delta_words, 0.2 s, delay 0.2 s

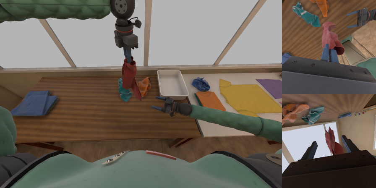R 108 602 385, -90 18 39, -40 0 -92, 81. L -64 272 430, 0 100 0, 63 0 -77, 4. Base. Head 0 52. Camera 794, 0 79 61, 100 0 0

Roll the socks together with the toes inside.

R right 2 down 3 away 1 tipright 1 L right 32 down 3 near 13 tipaway 0 close 2 B500500500 E500499
